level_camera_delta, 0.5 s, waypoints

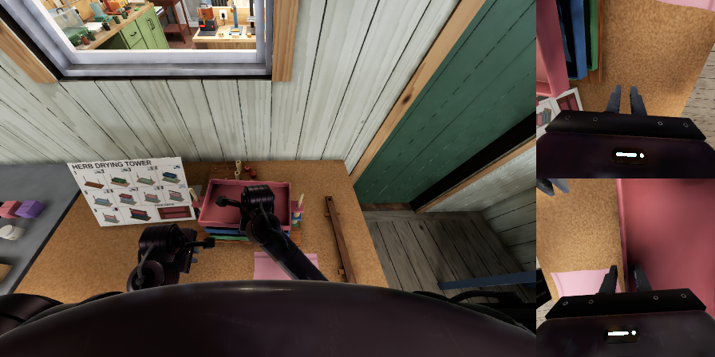R -79 595 225, -26 97 3, 5 -2 100, 30. L -233 611 130, 0 100 6, 0 6 -100, 16. Base. Head 0 54. Camera 787, 0 81 58, 100 -1 0

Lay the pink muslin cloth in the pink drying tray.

R506460498 L500500500501500500532 B500500500 E501500
